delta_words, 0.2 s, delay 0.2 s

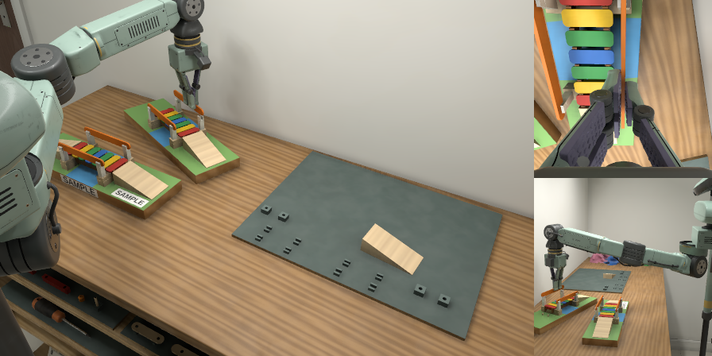R -183 570 1105, 0 100 0, 78 0 62, 3. Base. Camera 693, 1 60 80, 100 -2 0

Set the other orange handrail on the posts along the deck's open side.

R right 1 down 3 near 1 tipaway 0 close 3 B500500500
